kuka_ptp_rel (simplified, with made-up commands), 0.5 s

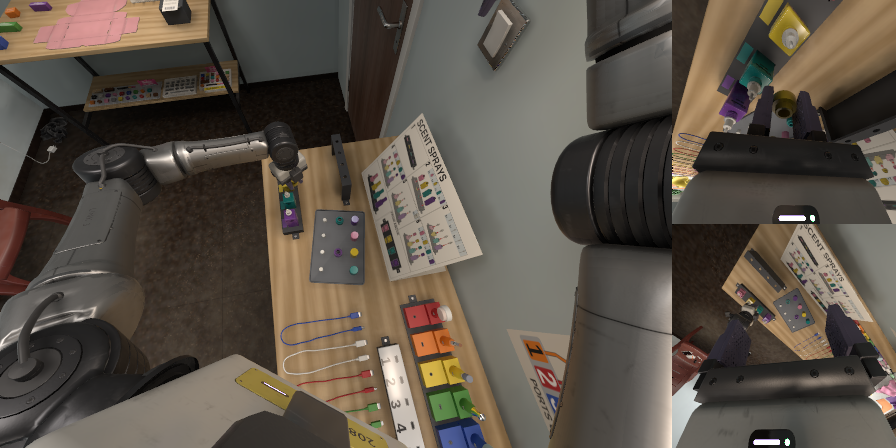R joints 106 -6 -62 41 75 -107 47, 640 44 591, 22 10 -97, 0 -99 -10, 94. L joints 61 52 -79 97 71 -80 110, 512 305 129, 0 0 -100, 91 -42 0, 27. Torso joints 386. Base. Head 24 69. Camera 211 22 749, 33 15 -93, 40 -91 0

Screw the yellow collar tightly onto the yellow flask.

L: PTP_REL {A1 -3.23, A2 0.87, A3 5.19, A4 -6.12, A5 -0.29, A6 0.05, A7 31.21}
L: GRIP(0.5)
